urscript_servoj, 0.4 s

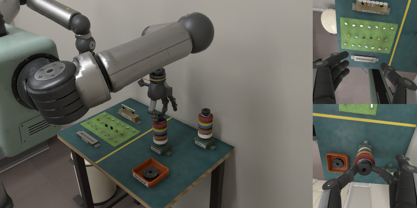R joints 103 22 -111 99 -72 10 158, 519 -94 919, 0 -1 -100, 99 14 -1, 27, tips 0 -24 145, 23 78 145, 0 21 146, -23 77 145. L joints 118 41 -126 125 -65 8 -101, 435 208 935, -1 0 -100, 0 -100 0, 74, tips 0 46 145, 23 -46 146, 0 -45 147, -23 -45 146. Torso joints 731. Base. Camera -189 -775 1530, 62 61 -50, 68 -73 -5
servoj([1.8022, 0.3811, -1.9447, 1.7304, -1.2607, 0.1661, 2.7634]) # right
rq_move(200) # right
set_thumb([0.000, -0.024, 0.145]) # right
set_index([0.023, 0.078, 0.145]) # right
set_middle([0.000, 0.021, 0.146]) # right
set_ring([-0.023, 0.077, 0.145]) # right
servoj([2.0560, 0.7162, -2.1944, 2.1734, -1.1358, 0.1392, -1.7708]) # left
rq_move(105) # left
set_thumb([0.000, 0.046, 0.145]) # left
set_index([0.023, -0.046, 0.146]) # left
set_middle([0.000, -0.045, 0.147]) # left
set_ring([-0.023, -0.045, 0.146]) # left
set_torso([0.731])
set_base([0.000, 0.000, 0.0000])

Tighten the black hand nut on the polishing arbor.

servoj([1.8033, 0.3781, -1.9458, 1.7284, -1.2610, 0.1675, 2.7528]) # right
rq_move(199) # right
set_thumb([0.000, -0.025, 0.145]) # right
set_index([0.023, 0.078, 0.146]) # right
set_middle([0.000, 0.022, 0.146]) # right
set_thumb([0.000, 0.047, 0.145]) # left
set_index([0.023, -0.045, 0.146]) # left
set_base([0.000, 0.000, 0.0001])
